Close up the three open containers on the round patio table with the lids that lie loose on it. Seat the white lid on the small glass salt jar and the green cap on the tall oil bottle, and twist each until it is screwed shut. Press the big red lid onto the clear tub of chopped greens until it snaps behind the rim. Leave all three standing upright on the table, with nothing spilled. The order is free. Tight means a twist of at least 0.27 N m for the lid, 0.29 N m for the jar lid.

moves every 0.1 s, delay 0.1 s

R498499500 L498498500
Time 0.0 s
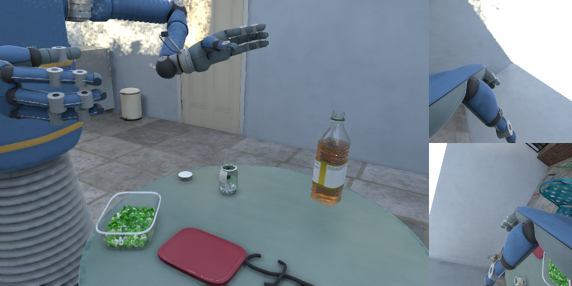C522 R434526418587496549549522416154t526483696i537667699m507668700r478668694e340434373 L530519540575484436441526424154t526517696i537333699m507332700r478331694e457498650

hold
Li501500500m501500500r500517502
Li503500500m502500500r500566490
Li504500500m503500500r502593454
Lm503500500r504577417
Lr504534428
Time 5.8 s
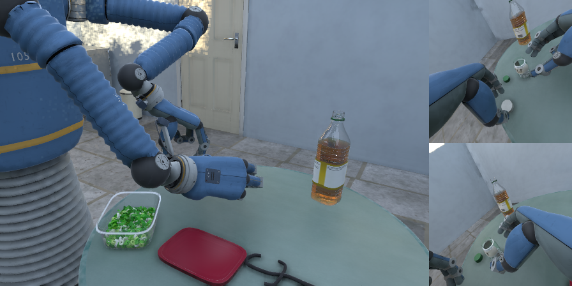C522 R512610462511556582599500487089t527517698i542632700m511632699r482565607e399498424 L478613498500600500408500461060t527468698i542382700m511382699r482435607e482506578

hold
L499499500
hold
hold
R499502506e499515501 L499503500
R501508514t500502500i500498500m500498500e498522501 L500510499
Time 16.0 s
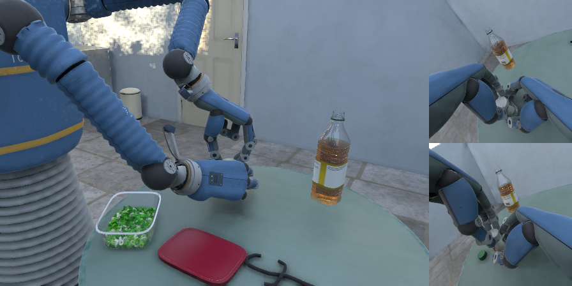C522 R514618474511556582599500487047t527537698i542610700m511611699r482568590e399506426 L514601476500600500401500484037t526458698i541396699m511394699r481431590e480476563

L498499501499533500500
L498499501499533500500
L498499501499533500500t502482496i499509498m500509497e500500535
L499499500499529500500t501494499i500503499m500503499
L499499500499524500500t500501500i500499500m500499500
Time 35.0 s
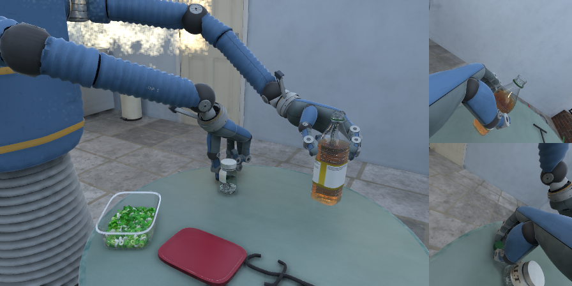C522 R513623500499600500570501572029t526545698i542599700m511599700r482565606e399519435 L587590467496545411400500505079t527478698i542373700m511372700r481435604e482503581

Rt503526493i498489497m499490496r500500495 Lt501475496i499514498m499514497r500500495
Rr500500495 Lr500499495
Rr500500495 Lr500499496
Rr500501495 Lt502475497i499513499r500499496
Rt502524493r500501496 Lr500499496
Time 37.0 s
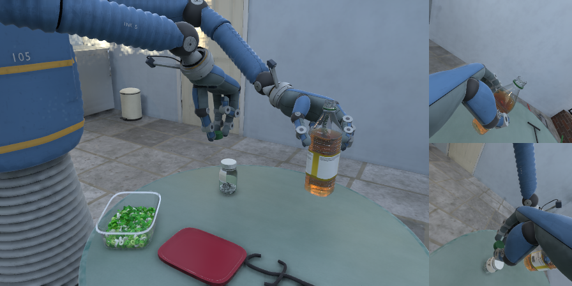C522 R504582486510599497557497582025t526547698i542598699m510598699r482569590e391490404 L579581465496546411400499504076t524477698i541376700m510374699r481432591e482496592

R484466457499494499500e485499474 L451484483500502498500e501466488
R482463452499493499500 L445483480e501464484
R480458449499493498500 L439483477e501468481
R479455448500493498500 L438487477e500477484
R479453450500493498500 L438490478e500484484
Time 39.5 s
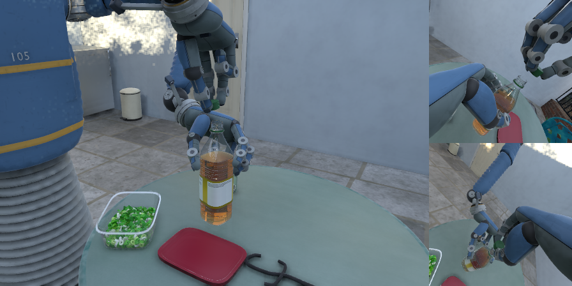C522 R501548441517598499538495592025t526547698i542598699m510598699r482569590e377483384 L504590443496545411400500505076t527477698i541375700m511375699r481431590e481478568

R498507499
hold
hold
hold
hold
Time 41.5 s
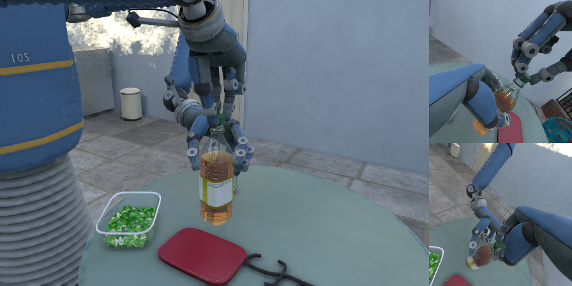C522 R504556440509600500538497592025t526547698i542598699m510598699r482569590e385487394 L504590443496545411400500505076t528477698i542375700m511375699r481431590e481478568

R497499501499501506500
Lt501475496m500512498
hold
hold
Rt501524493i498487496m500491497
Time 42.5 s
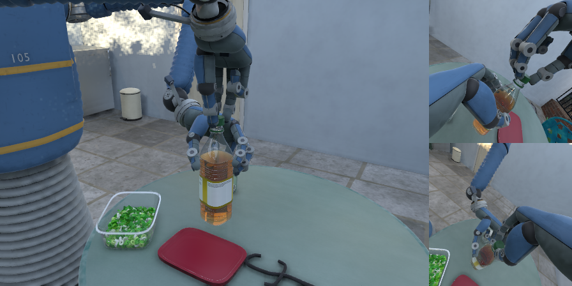C522 R504556440500600499539501592025t525547697i542598699m511599699r482569590e390487402 L504590443496545411400500505076t527477698i542375700m511375700r481431590e481478568

R498503500500514500500
R498500500500523499500
R498499499500530499500e479491468
R498499499501534498500t504523493
R498499499501535498500
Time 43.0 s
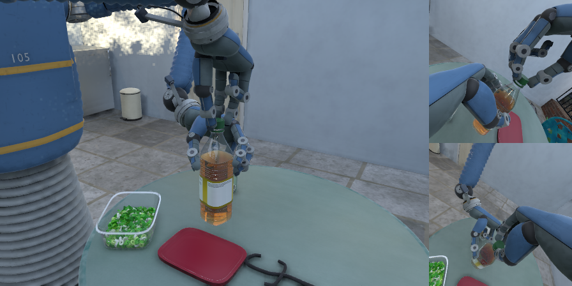C522 R504558440499600498558502582025t525548697i542598699m511599699r482569590e384484394 L504590443496545411400500505076t527477698i542375700m511374700r481431590e481478568

R498499500501535498500e484475483
R497499500501534499500e489463495
R497499500501534499500
R498499500501533499500
R498499500500532499500
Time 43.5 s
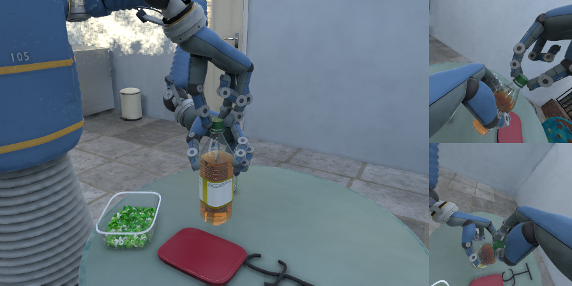C522 R504558440499600499590501543025t526547697i542598699m511599699r482569590e377468387 L504590443496545411400500505076t527476698i542375700m511374700r481431590e481478568

R498499500500531499500e507458531
R498499500499532500500
R498499500499533500500e513469541
R498499500499534500500
R498499500499535500500
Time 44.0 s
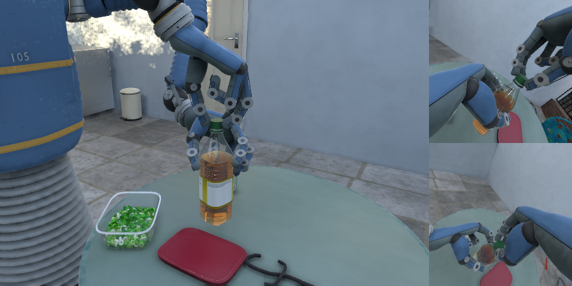C522 R504558440499600501600501497025t526547697i542598699m511599699r482569590e377447399 L504590442495545411400500505076t527476698i542375700m511374700r481431590e481478568

R498499499499535500500
R498498499499535500500e521495547
R499499500498535500500
R499499500498535500500e523509544
R498499501498535501500
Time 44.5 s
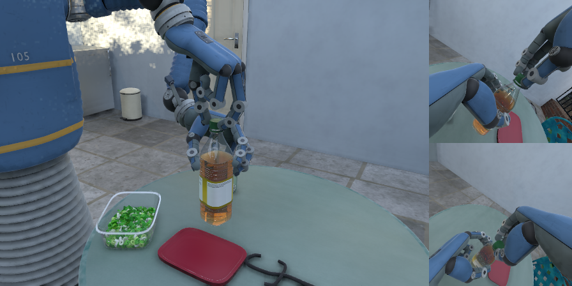C522 R504558440500600502586501449025t526547697i542598700m511599699r482569590e383438417 L504590442496545411400500505076t527476698i542375700m511374700r481431590e481478567

R498499500499536501500
R498499500499536501500
R498499500499535500500e525532539
R498499501499535500500
R498499501499535500500t504522494e525546532
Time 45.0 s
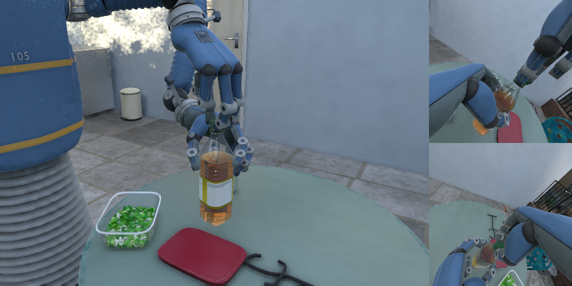C522 R504558440500600501549501413025t526547697i542598699m511599699r482569590e391442433 L504590442496545411400500505076t527476698i542375700m511374700r481431590e481478567

R498499501499532501500t502511497i499494498m500496498e523550528
R498499501499527501500t500499500i500501500m500501500e522552523
R497499501500519501500t500499500i500502500m500502500
R496499501500511500500t500498500i500503500m500503500
Rt501498500i500504500m500504500
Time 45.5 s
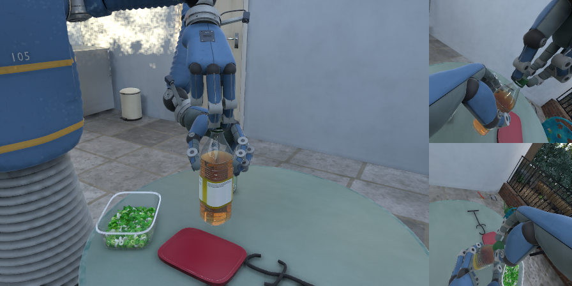C522 R504558440501600500508500400029t525544698i542599700m511600700r482569590e398456443 L504590442496545411400500505076t527476698i542375700m511374700r481431590e481478567

Rt501495500i500508500m500507500r500498504
Rt502495500r500498508
Rt501497500r500498508
Rt501501500i499501500r500499509
Rr500498508
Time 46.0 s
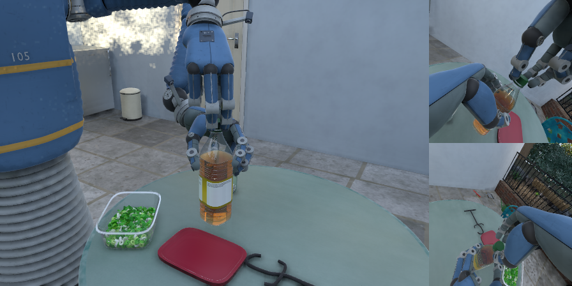C522 R504559440501600500504500400043t526539698i542608700m511608700r482567598e399458443 L504590443496545411400500505076t527477698i542375700m511375700r481431590e481478567

R498499499500496500500
R498499499500489500500r500499503e500502490
R498498499500480500500
R498498499500472500500r500500501
R498497500501468500500e487481467
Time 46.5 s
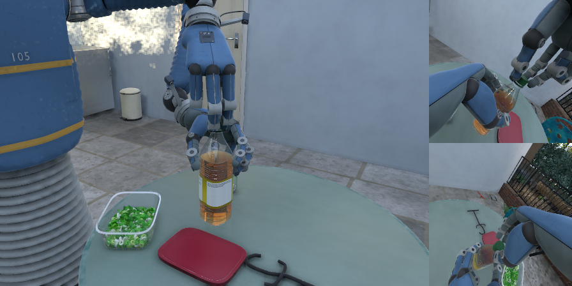C522 R504559440500600500514500401041t527541698i541608700m511608700r482565606e397455440 L504590443496545411400500505076t527477698i542375700m511375700r481431590e481478567

R498497500501466500500
R498497501501465500500
R498497501501465500500e485492460
R497498501501465500500
R497498500501465500500
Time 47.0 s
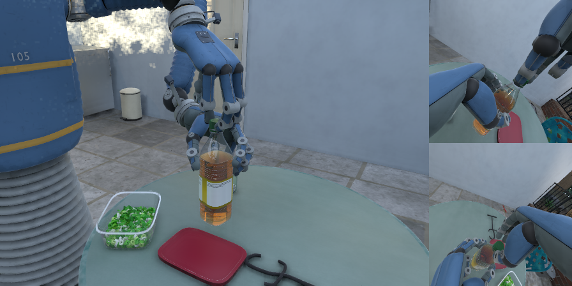C522 R504559440500600499559500419041t527541698i541608700m511608700r482565606e390444426 L504590443496545411400500505076t527477698i542375700m511375700r481431590e481478568

R498498499501465499500
R498497500502465499500e486510457
R498497500502465499500
R498498500502465500500
R498498499501465500500e490528458
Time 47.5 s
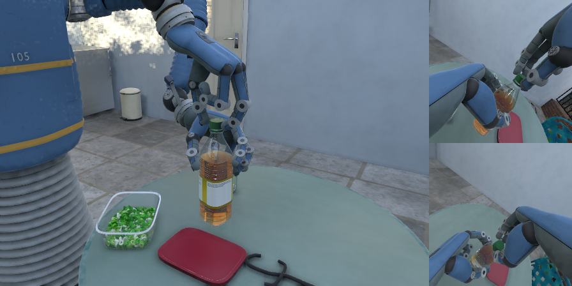C522 R504559440499600499591500458041t527541698i541608700m511608700r482565606e382443410 L504590443496545411400500505076t527477698i542375700m511375700r481431590e481478568

R499498499501465500500
R499498499502466499500
R499498499502467499500e495549462
R499498499502468499500e497558465
R499498498502469499500
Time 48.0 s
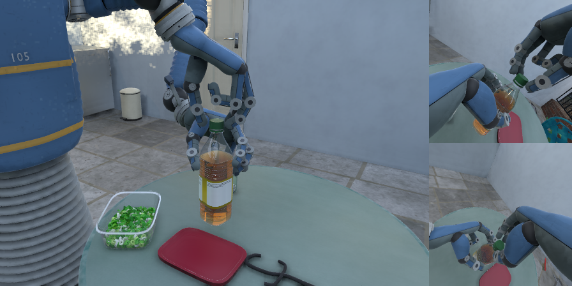C522 R503559440499600499600501508041t527541698i541608700m511608700r482565606e377453394 L504590443496545411400500505076t527477698i542375700m511375700r481431590e481478568

R498499498502469499500
R498499498502468499500
R498499500502467500500e512557501
R499499500501466500500
R499500500501466500500
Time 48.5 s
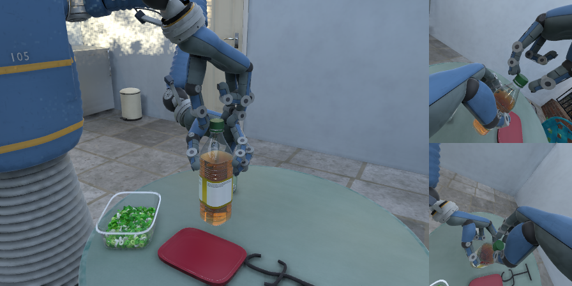C522 R504558440500600499585501552041t527541698i541608700m511608700r482565606e377473385 L504590443496545411400500505076t527477698i542375700m511375700r481431590e481478568

R498500500501466500500
R498499500501467501500t500504500i500496500m500495500
R497500501500470501500t500511500i500489500m500489500
R497500502500476501500i500489500m500488500
R496500502500485501500t500510500i500499500m500495500
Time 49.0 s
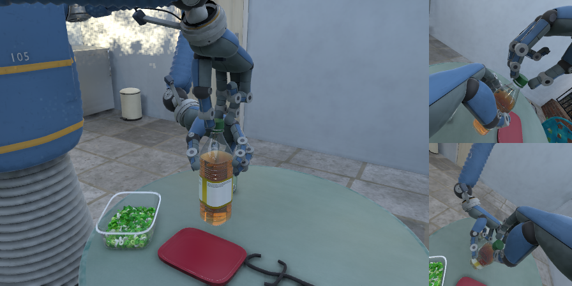C522 R504558439500600500551500586032t527545698i542604700m511603700r482565606e386486395 L504590443496545411400500505076t527477698i542375700m511375700r481431590e481478568

Rt500504499i500497499m500499499
Rt501513496i499493498m500495497r500500496
Rt502521493i498487496m500490495r500500495
Rt502523493i498487496m500489495r500500495
Rt502524493i498486496m499488496r500500495
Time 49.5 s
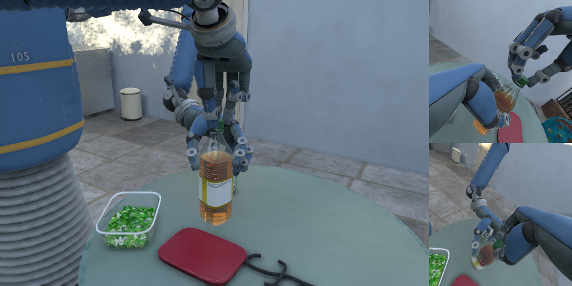C522 R504559440500600500539500592026t527548698i542601700m511599699r482565603e390488402 L504590443496545411400500505076t527477698i542375700m511375700r481431590e481478568

Rr500500495
Rr500501495
Rr500501496
Rr500501496
Rr500501496
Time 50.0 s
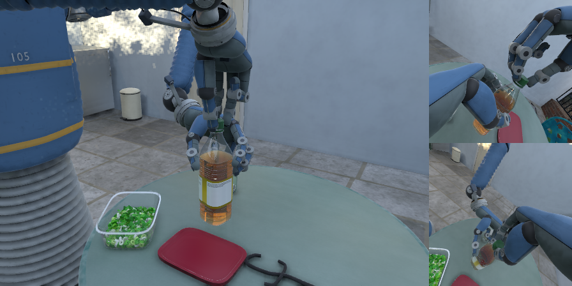C522 R504559440500600500539500592025t526548698i542600700m510598699r482566595e390488402 L504590443496545411400500505076t527477698i542375700m511375700r481431590e481478568

hold
R497499500500504500500r500502498
R497500500500510500500e496505492 Le500503497
R497499500499519499500t503524493r499502499
R497499500500526499500
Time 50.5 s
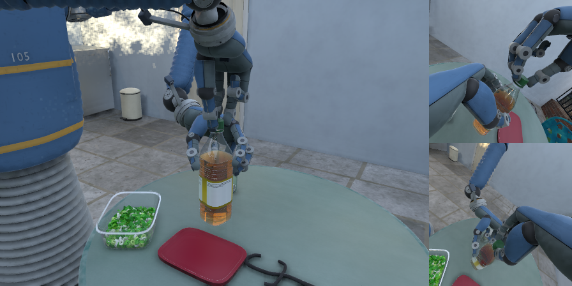C522 R504559440499600500543501591025t526548698i542600700m510598699r482568591e389487400 L504590443496545411400500505076t527477698i542375700m511375700r481431590e481478568

R497499500500530499500
R497500500501532499500e481487474
R498500500501533499500
R498499500501533499500
R498499500501533499500
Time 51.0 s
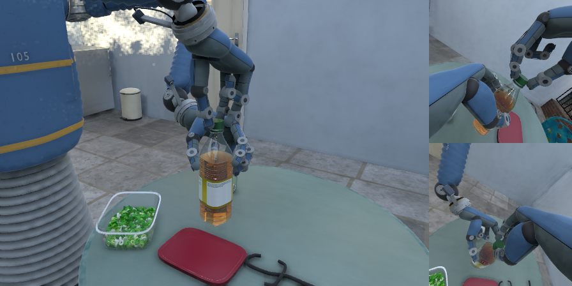C522 R504559440499600499576502565025t526548698i542600700m510598699r481569590e379480387 L504590443496545411400500505076t527477698i542375700m511375700r481431590e481478568

R498499501501533499500
R498500501501532499500
R497500501500532499500
R497500500500532499500
R498500500499532500500
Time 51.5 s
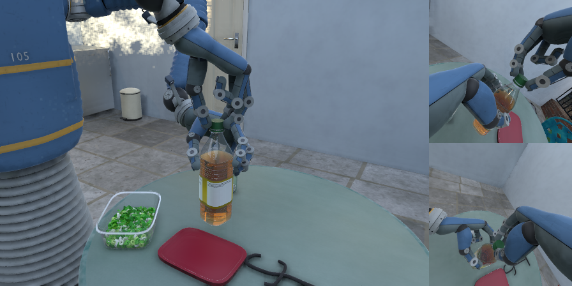C522 R504559440499600501597500523025t526548698i542600700m510598699r481569590e376460389 L504590443495545411400500505076t527477698i542375700m511375700r481431590e481478568

R498499500499532500500
R499499500499533500500t505524493m500490496
R498499500499533500500e517483543
R499499500499533500500
R499499500498533500500
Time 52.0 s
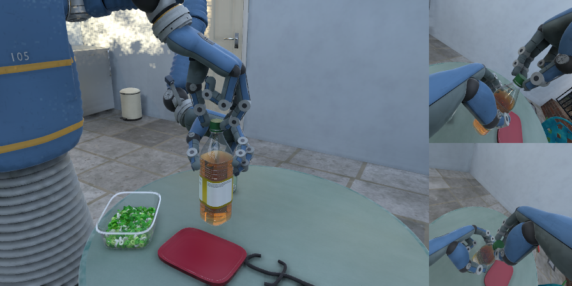C522 R504559440500600502597500476025t526548698i542600700m511598699r481569590e379443405 L504590443495545411400500505076t527477698i542375700m511375700r481431590e481478568

R499499501498533501500e522504543
R499499501498533501500 Lt501476497i499513498
R499499501499533501500
R499499500499533500500
R499499500499533500500e523522540
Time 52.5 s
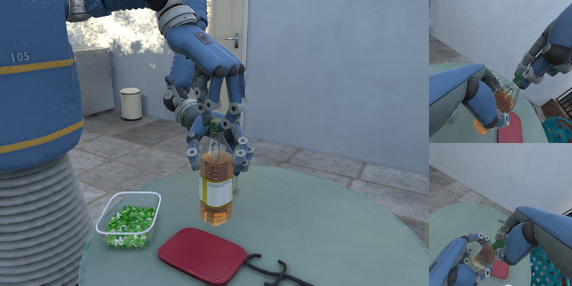C522 R504559440500600501575501434025t525548698i542599700m511598699r481569590e386440421 L504590442495545411400500505076t527477698i542375700m511375700r481431590e481478568

R498499500499531500500
R498499500499527500500t509525493
R498499500499520500500
R498499500499512500500
Rt512525493
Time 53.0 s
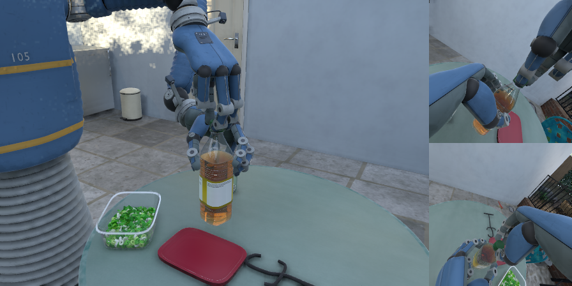C522 R504559440501600501543501410024t521548697i542598699m511599699r481569590e392445434 L504590442495545411400500506076t526477698i542375700m511374700r481431590e481478568

hold
hold
R499499499500505500500t514525493m499488495
R499499499500509500500
R499499499500513500500
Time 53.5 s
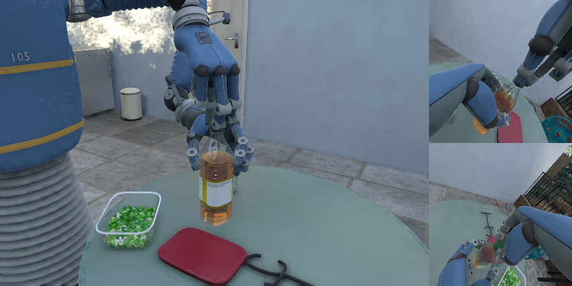C522 R504559440501600500539500408024t521548697i542598699m511599699r481569590e393446436 L504590442495545411400500506076t526476698i542375700m511374700r481431590e481478568

R499499499500513500500
R499499499500510500500
Rt515525493
hold
hold
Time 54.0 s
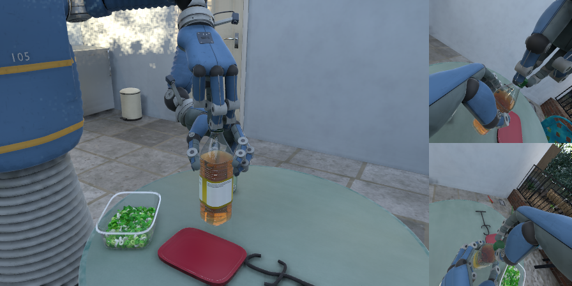C522 R504559440500600501526501403024t523548697i542598699m510598699r481569590e395449439 L504590442494545411400500506076t526476698i542375700m511374700r481431590e481478568

hold
Rt515526493m500489496
R499499499500504500500
R499499499500507500500e510522507
R499499499500511500500
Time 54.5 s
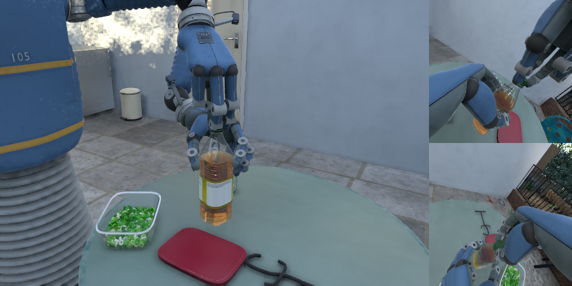C522 R504559440500600500526500403024t524548698i542598699m511598699r481569590e395449440 L504590442494545411400500506076t526476698i542375700m511374700r481431590e481478568

R499499500500513500500e512531510
R498499499500512500500t516526492
R498499499
Lt503476498m499514497
hold
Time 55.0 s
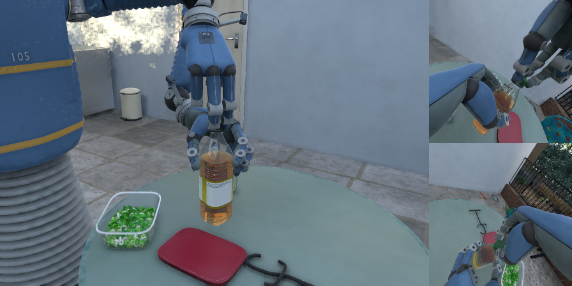C522 R504559440500600500513500401024t523548697i543598699m511599700r481569590e397454442 L504590442494545411400500507076t526476698i542375700m511374700r481431590e481478568

hold
Rt508513497i498494498m500494497
Rt500499500i500499500m500499500
Rt500499500i500502500m500501500
Rt502498500i500504500m500502500
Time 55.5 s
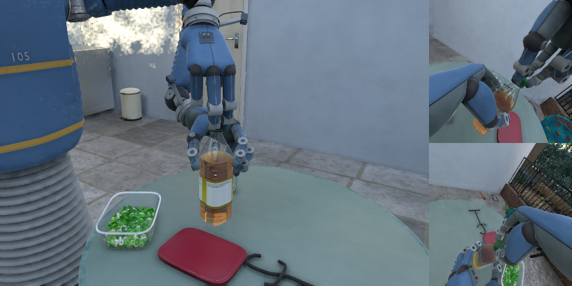C522 R504559440500600500513500401026t521547697i543598699m511600700r481569590e398455442 L504590442494546411400500507076t526476698i542375700m511374700r481431590e481478568

Rt502498500i500505500m500504500
Rt503494500i500509500m500509500r500498504
Rt504492500i500509500m500509500r501497509
Rt503496500i499506500m500506500r501496510 L499499500500499500500
Rt502500500r500499509
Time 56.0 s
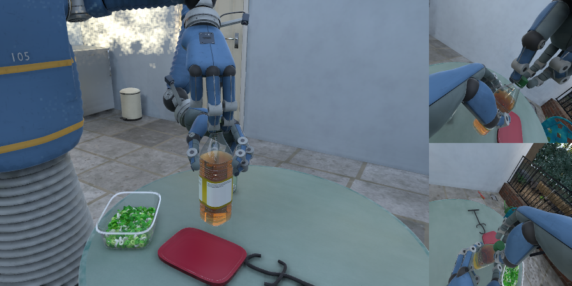C522 R504560440500600500511500401043t524539698i543608699m511608700r481567595e398455442 L504590442495545411400500505076t527477698i542375700m511375700r481431590e481478567

Rr500499507
hold
hold
R498488500r500500501
R496477500500500499500r500500501
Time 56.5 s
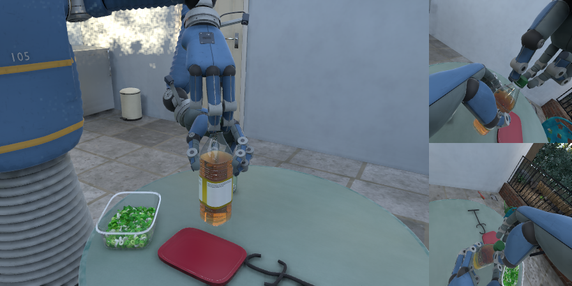C522 R504559440500600500511500401045t526539698i542610699m511610700r482564606e398455442 L504590442496545411400500505076t527477698i542375700m511375700r481431590e481478567

R490466500500500495500e492479493
R481462500499500491500e483463484
R471464501499500487500
R464467501499500484500 L498498500
R465474502500500486500 L499493500
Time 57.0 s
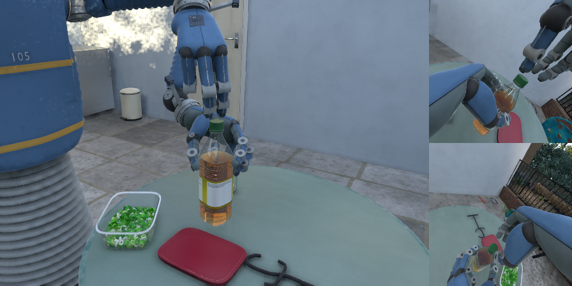C522 R500548440509600499511498401045t526539698i542610699m511610700r482564606e392441438 L504590442496545411400500505076t527477698i542375700m511375700r481431590e481478567

R471481502500500489500 L499485500
R482488501501501494500 L503479501
L509473502e499489510
L520473506
L531476510
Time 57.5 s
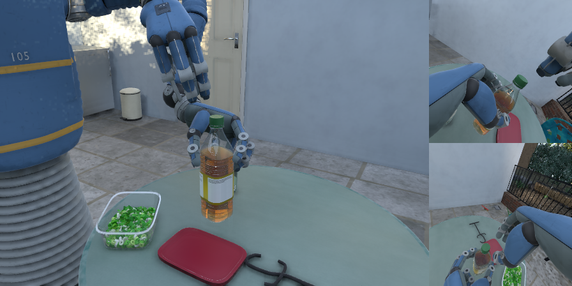C522 R491541441526596498511495401045t526539698i542610699m511610700r482564606e381425435 L505586443496546411400500504076t525477698i541376700m510375700r481431590e481474568

L543478514
L550480517e500498524
R497498500 L553481518t504474496m500512497e500501524
L555482520e501507522
L556484520e501509519
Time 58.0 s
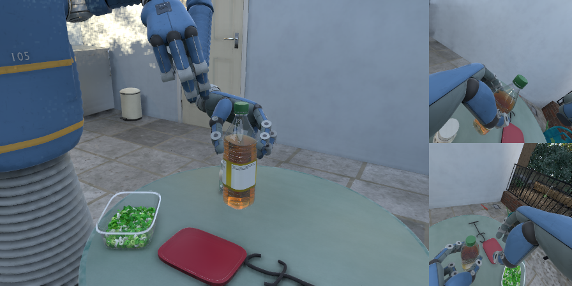C522 R491541441525597499510496401045t526539698i542610699m511610700r482564606e381425435 L522579447495545411400499506076t525477698i541376700m510375700r481431590e481470578

L556486520e502515517
L557490520
L556493520
L557496520
L556498520t505474497
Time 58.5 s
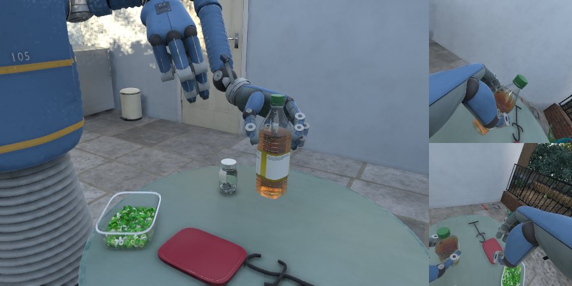C522 R491541441525597499510496401045t526539698i542610699m511610700r482564606e381425434 L545576454494546411400499507076t525477698i541376700m511375700r481431590e481474588

L556501520e503541507
Re507509500 L555503520e502548505
Re507510500 L554505520e502544495
Re507510501 L551508520e502536482
L547509519e503527471
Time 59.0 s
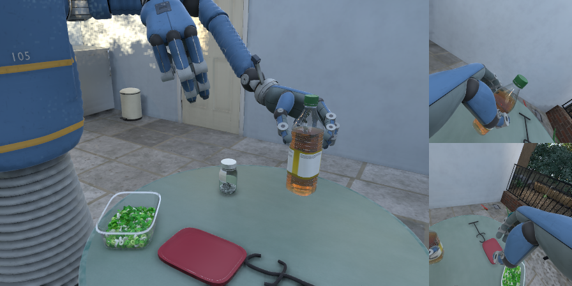C522 R491541441525597499510496401045t526539698i542610699m511610700r482564606e381425434 L568578461493546411400499508076t526477698i541376700m511375700r481431590e482489593

L543509516
L535508512
L525508508
L514508504
L506508501
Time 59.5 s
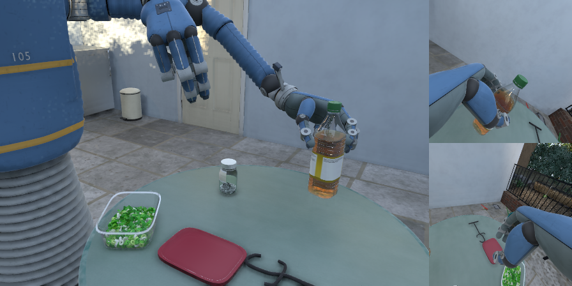C522 R491541441525597499510496401045t526539698i542610699m511610700r482564606e380425434 L585585467493545411400499507076t525477698i541376700m511375700r481431590e483496582

L501509500
L498509499
L497508499t503487499i500506499m500506499
L497505500t499500500i500501500m500501500
R498499500 Lt500501500i500499500m500499500
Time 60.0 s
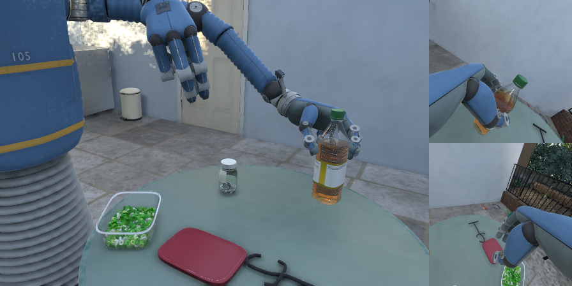C522 R491541441525597499510496401045t526539698i542610699m511610700r482564606e380425434 L588590467495545411400500505076t526477698i541376700m511375700r481431590e482501579

L496501501t499502500i500498500m500497500
Lt499502500i500496500m500496500
Lt500506500i500492500m500492500r500502504
Lt500509500i500488500m500490500r500502508
Lt501506500i500493500m500493500r500502508
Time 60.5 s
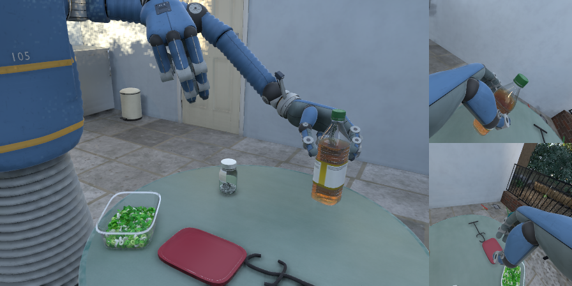C522 R491541441525597499510496401045t526539698i542610699m511610700r482564606e381425434 L588591467496545411400500505087t526482698i541370700m511369700r481432591e482502579

Lr500501509
Lr500502508
Lr500502507
Lt500499500
hold
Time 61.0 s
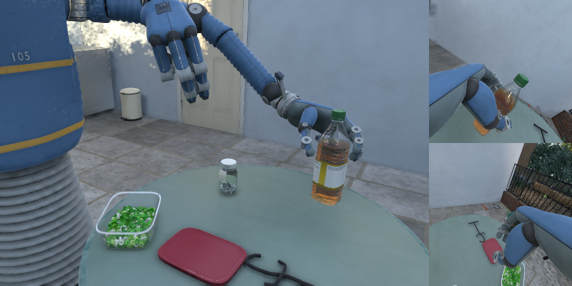C522 R491541441525597499510496401045t526539698i542610699m511610700r482564606e381425434 L588591467496545411400500505100t526489698i542362700m511363700r481435605e482502579

hold
hold
hold
L496497501
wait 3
R499495498499496501500e504508494 L497494508
R499492496499491502500 L497490515
